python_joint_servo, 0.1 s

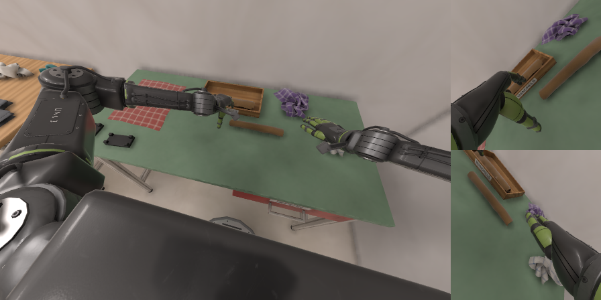R joints 97 62 -119 119 37 -41 63, 489 -223 956, 14 0 -99, 93 35 13, 29, tips 55 104 74, 27 143 97, 4 154 102, -18 145 98, -40 123 85. L joints 86 43 -106 107 30 -54 77, 554 142 951, 20 1 -98, -96 20 -19, 96, tips 15 12 123, 24 -106 124, 7 -107 125, -10 -40 66, -21 -39 60. Torso joints 479. Base. Head 15 58. Camera 90 17 1433, 51 14 -85, 26 -97 0
right.servo_j([1.688, 1.082, -2.069, 2.071, 0.651, -0.711, 1.105])
right.gripper.move(0.029)
right.move_thumb(0.055, 0.104, 0.074)
right.move_index(0.027, 0.143, 0.097)
right.move_middle(0.004, 0.154, 0.102)
right.move_ring(-0.018, 0.145, 0.098)
right.move_little(-0.040, 0.123, 0.085)
left.servo_j([1.494, 0.757, -1.849, 1.873, 0.529, -0.949, 1.352])
left.gripper.move(0.096)
left.move_thumb(0.015, 0.012, 0.123)
left.move_index(0.024, -0.106, 0.124)
left.move_middle(0.007, -0.107, 0.125)
left.move_ring(-0.010, -0.040, 0.066)
left.move_little(-0.021, -0.039, 0.060)
torso.move(0.479)
base.move(0.000, 0.000, 0.000)
head.move(0.260, 1.012)

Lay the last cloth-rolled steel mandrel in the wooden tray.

right.servo_j([1.688, 1.083, -2.069, 2.071, 0.652, -0.710, 1.105])
right.move_index(0.027, 0.142, 0.098)
right.move_ring(-0.018, 0.145, 0.097)
right.move_little(-0.040, 0.122, 0.086)
left.servo_j([1.490, 0.733, -1.843, 1.862, 0.531, -0.968, 1.363])
left.gripper.move(0.089)
left.move_thumb(0.015, 0.003, 0.124)
left.move_index(0.024, -0.092, 0.125)
left.move_middle(0.007, -0.097, 0.125)
